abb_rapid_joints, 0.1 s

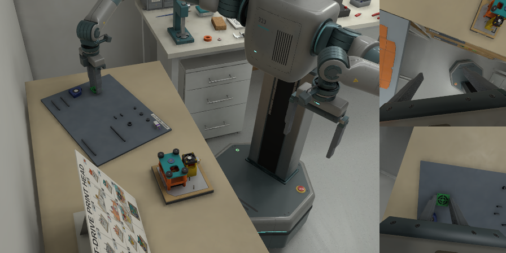R joints 101 72 -116 95 -88 75 31, 546 -546 29, -1 0 -100, 16 99 0, 39. L joints 109 66 -87 124 108 -102 61, 454 346 251, 0 0 -100, 0 -100 0, 128. Torso joints 645. Base. Camera 1342 647 1043, -58 -49 -66, -67 74 4
T_ROB_R: MoveAbsJ [101.2,72.0,-115.7,95.3,-87.9,74.8,31.3], vmax, fine, tool0;
T_ROB_R: g_MoveTo 38.9;
T_ROB_L: MoveAbsJ [109.4,65.7,-87.2,124.3,108.4,-102.2,60.9], vmax, fine, tool0;
T_ROB_L: g_MoveTo 128.0;
Set_torso [645.0];
Set_base [0.0,0.0,0.0];

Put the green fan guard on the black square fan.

T_ROB_R: MoveAbsJ [103.8,70.5,-114.3,98.8,-87.1,78.3,37.1], vmax, fine, tool0;
T_ROB_R: g_MoveTo 33.1;
